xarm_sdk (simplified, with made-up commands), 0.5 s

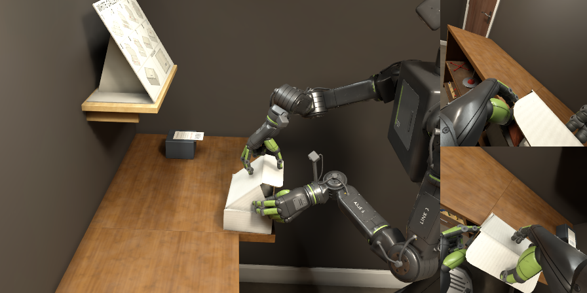R 454 -62 966, -26 0 -97, 97 -3 -26, 72, tips 15 3 125, 24 90 126, 6 90 125, -10 40 66, -21 40 59. L 463 34 893, 85 -34 -41, -37 -93 0, 0, tips 16 -39 124, 24 -55 126, 6 -54 124, -10 -43 56, -22 -42 51. Base. Camera 462 1174 1593, 9 -90 -42, -99 -11 3
right.set_servo_cartesian([453.9, -62.1, 965.6, -165.0, 0.6, 88.6])
right.set_gripper_position(638)
right.move_thumb(15.2, 3.4, 124.6)
right.move_index(23.6, 90.4, 125.5)
right.move_middle(6.1, 90.5, 125.0)
right.move_ring(-9.5, 40.1, 66.0)
right.move_little(-21.4, 39.5, 59.2)
left.set_servo_cartesian([463.4, 34.5, 893.4, -179.6, -65.9, -22.2])
left.set_gripper_position(0)
left.move_thumb(15.5, -39.3, 124.0)
left.move_index(24.3, -54.7, 125.5)
left.move_middle(6.5, -53.8, 124.4)
left.move_ring(-9.8, -43.0, 56.1)
left.move_little(-21.9, -42.0, 50.6)
base.move(0.0, 0.0, 0.0)

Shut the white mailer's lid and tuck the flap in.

right.set_servo_cartesian([455.3, -63.8, 965.7, -165.2, 0.4, 88.7])
right.set_gripper_position(637)
right.move_thumb(15.1, 3.6, 124.6)
right.move_index(24.1, 90.7, 125.3)
right.move_middle(6.1, 91.0, 125.3)
right.move_ring(-9.5, 40.1, 66.1)
right.move_little(-21.2, 39.5, 59.0)
left.set_servo_cartesian([463.2, 33.2, 891.4, -179.5, -65.6, -22.7])
left.move_thumb(15.7, -50.7, 120.2)
left.move_index(21.5, -42.8, 121.6)
left.move_middle(6.3, -51.9, 123.5)
left.move_ring(-9.9, -42.4, 55.9)
left.move_little(-21.4, -41.6, 50.9)
base.move(0.1, 0.0, 0.0)
